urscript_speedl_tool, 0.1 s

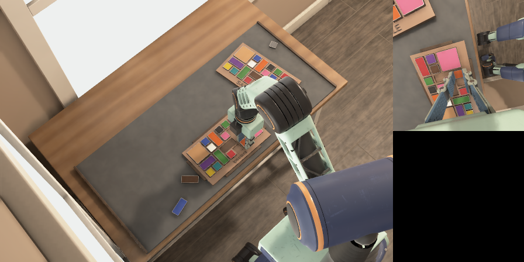R 57 1507 677, 0 100 0, 66 0 -75, 23. Base. Camera 1547, -6 90 43, 100 7 0

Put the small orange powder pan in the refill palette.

speedl(in_tool([0.000, 0.000, 0.000, 0.00, 0.00, 0.00]), a=5)
rq_move(193)
set_base([0.000, 0.000, 0.00])
